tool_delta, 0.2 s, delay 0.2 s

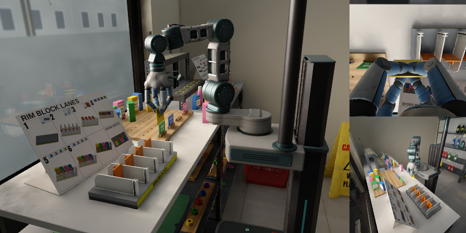R -73 321 1078, 1 100 0, -91 1 -42, 3, tips 0 -11 155, 11 0 156, 0 11 156, -11 0 156. Base. Camera 1395, -1 31 95, 100 4 0

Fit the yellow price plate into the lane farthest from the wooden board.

R583558496499501500497t500524483i463500470m500463469r537500469 B500500500
